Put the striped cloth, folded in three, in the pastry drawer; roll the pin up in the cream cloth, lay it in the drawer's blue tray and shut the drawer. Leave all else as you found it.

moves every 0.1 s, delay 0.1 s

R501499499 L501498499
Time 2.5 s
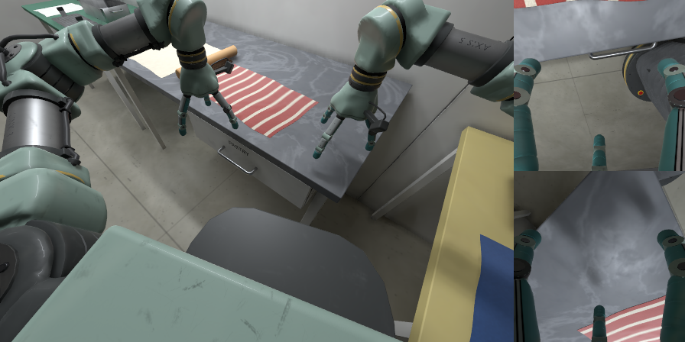C554 R555582343500600500406500533142t500418647i571541647m429541647e606530295 L467580362500600500594500467142t500582647i571459647m429459647e405538334 E519554

R500497499 L500497499
R500492499e499494501 L500492499e502494501
R500484498e499487501 L500484498e502486501
R500476498e499478501 L501475498e502478501
R501469498e499472500 L501469498e502472501
R501468498e499471501 L501467498e503471501
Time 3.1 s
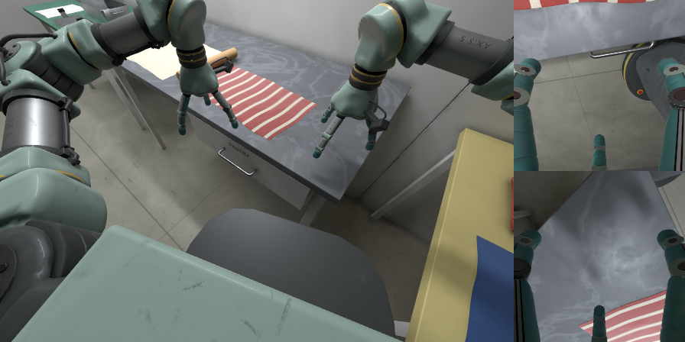C554 R555581343500600500406500533142t500418647i571541647m429541647e606528295 L467580362500600500594500467142t500582647i571459647m429459647e405536334 E519554

R501468499e499471501 L501468499e502470501
R500468499e499471501 L501468499e502471501
R500469499e499472501 L500469499e502471501
R500469498e499472501 L500469499e502471501
R501471498e499473501 L500470498e502472501
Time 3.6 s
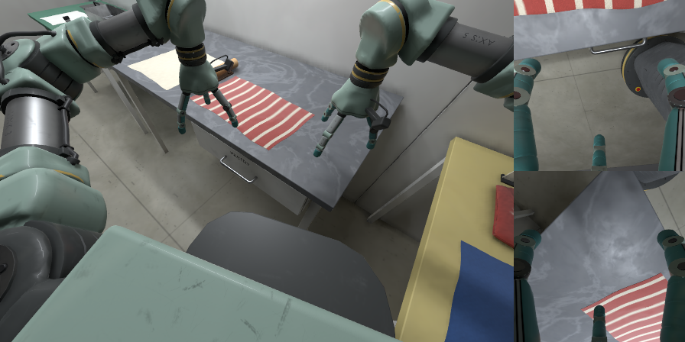C554 R555580343500600500406500533142t500418647i571541647m429541647e606528294 L467579362500600500594500467142t500582647i571459647m429459647e405535334 E519554

R501472498e499474501 L501472498e502473501
R501473499e499474501 L501472498e502474501
R500472499e499474501 L501472499e502474502
R500472499e499473501 L501471499e502473502
R500474498e499475501 L501474499e502474502
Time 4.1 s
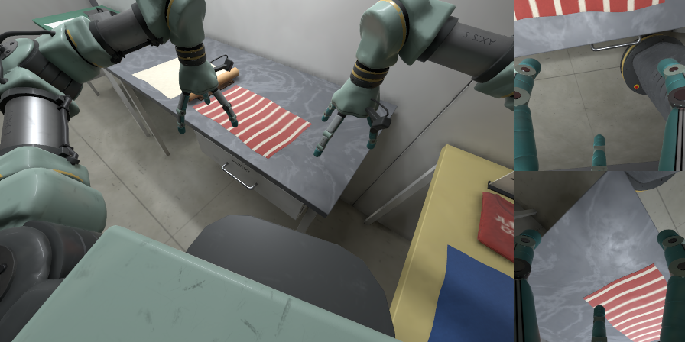C554 R555580343500600500406500533142t500418647i571541647m429541647e606527294 L467579362500600500594500467142t500582647i571459647m429459647e405535334 E519554

R501480498e500480501 L500479498e501479501
R501488498
hold
hold
L501498499
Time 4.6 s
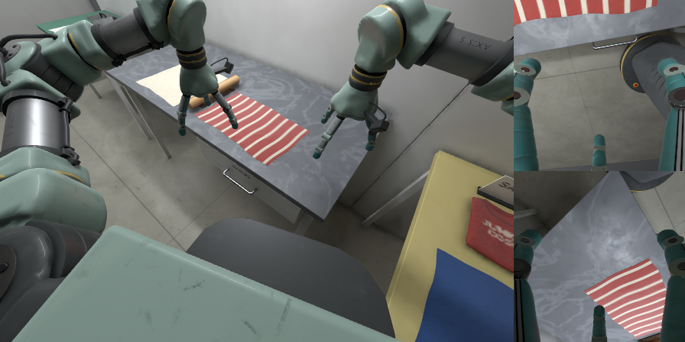C554 R555582343500600500406500533142t500418647i571541647m429541647e606530295 L467580362500600500594500467142t500582647i571459647m429459647e404538334 E519554

hold
hold
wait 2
B499503498
B499508495
B498513491
